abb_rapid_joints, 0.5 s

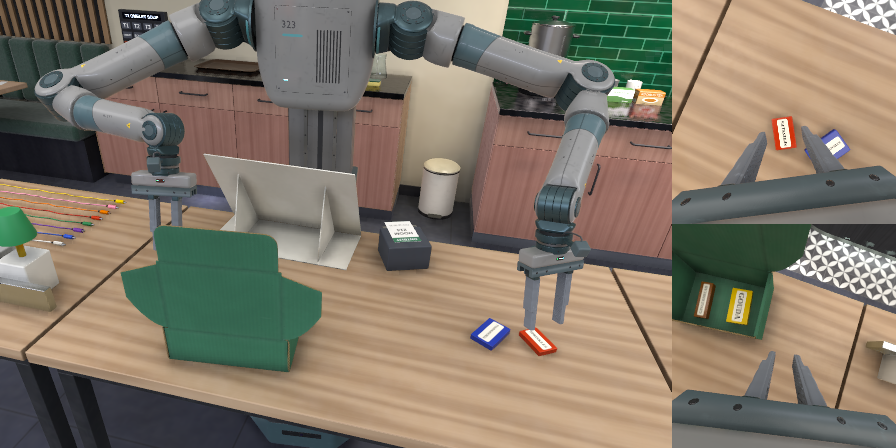R joints 47 58 -72 132 47 -84 67, 470 -278 151, 25 1 -97, 6 -100 1, 32. L joints 49 75 -81 97 62 -53 56, 508 570 69, 19 9 -98, 41 -91 0, 64. Torso joints 893. Base. Camera 1335 181 724, -87 -7 -48, -11 99 4
T_ROB_R: MoveAbsJ [46.6,58.3,-72.4,131.6,46.5,-83.8,67.2], vmax, fine, tool0;
T_ROB_R: g_MoveTo 32.0;
T_ROB_L: MoveAbsJ [48.7,74.7,-81.4,97.1,62.3,-53.0,56.3], vmax, fine, tool0;
T_ROB_L: g_MoveTo 64.1;
Set_torso [893.2];
Set_base [0.0,0.0,0.0];

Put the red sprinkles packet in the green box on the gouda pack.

T_ROB_L: MoveAbsJ [46.6,73.0,-82.0,94.4,61.0,-50.4,57.1], vmax, fine, tool0;
T_ROB_L: g_MoveTo 60.1;
